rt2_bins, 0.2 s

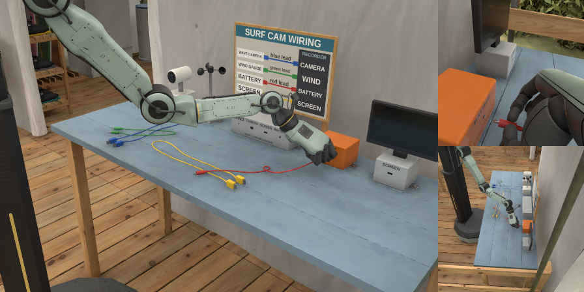R 799 -280 839, 45 12 -89, 27 -96 0, 0, tips 23 42 129, 26 67 131, 8 54 75, -14 51 67. Base. Camera -115 -1258 1491, 44 80 -42, 88 -48 0

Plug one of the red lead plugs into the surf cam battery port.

0 128 128 128 128 128 128 255 128 125 129 127 131 129 128 128 128 128 128 128 128 128 128
